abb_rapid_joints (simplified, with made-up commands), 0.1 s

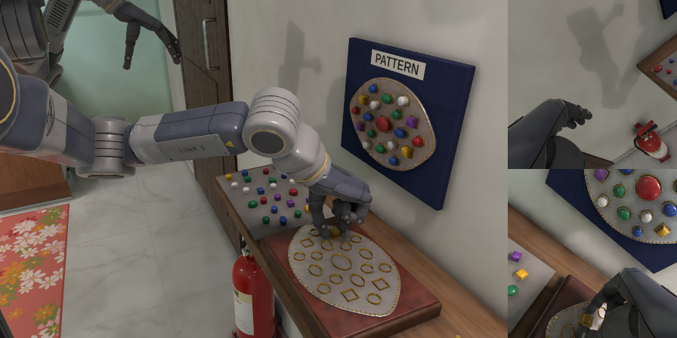R joints -57 55 83 105 -33 -75 -41, 521 -186 43, 0 0 -100, 100 0 0, 9, tips 15 30 124, 15 63 126, 7 45 65, -10 42 58, -22 41 52. L joints -89 -66 137 129 80 -107 21, 334 341 232, 0 0 -100, -100 0 0, 96, tips 15 12 123, 21 -106 124, 4 -106 125, -13 -107 122, -28 -104 102. Torso joints 568. Base. Camera 227 -611 424, 31 83 -47, 93 -37 -4
T_ROB_R: MoveAbsJ [-56.9,54.9,83.0,104.8,-32.6,-75.5,-41.5], v10, fine, tool0;
T_ROB_R: g_MoveTo 9.1;
T_ROB_R: Set_thumb [14.9,29.5,124.3];
T_ROB_R: Set_index [15.2,62.6,125.8];
T_ROB_R: Set_middle [6.7,44.6,64.9];
T_ROB_R: Set_ring [-9.6,41.7,58.0];
T_ROB_R: Set_little [-21.7,41.3,52.5];
T_ROB_L: MoveAbsJ [-89.0,-66.3,137.0,129.3,80.2,-107.0,20.9], v10, fine, tool0;
T_ROB_L: g_MoveTo 96.0;
T_ROB_L: Set_thumb [15.0,12.0,123.1];
T_ROB_L: Set_index [21.1,-105.7,124.2];
T_ROB_L: Set_middle [4.0,-106.2,125.3];
T_ROB_L: Set_ring [-12.5,-106.9,121.5];
T_ROB_L: Set_little [-28.1,-104.4,102.2];
Set_torso [568.3];
Set_base [0.0,0.0,0.0];

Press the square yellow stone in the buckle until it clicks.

T_ROB_R: Set_thumb [14.9,30.0,124.3];
T_ROB_R: Set_index [14.7,63.4,125.9];
T_ROB_R: Set_middle [6.7,44.7,64.8];
T_ROB_R: Set_ring [-9.8,41.2,58.6];
T_ROB_R: Set_little [-21.4,41.3,52.4];
Set_base [0.1,-0.2,0.0];
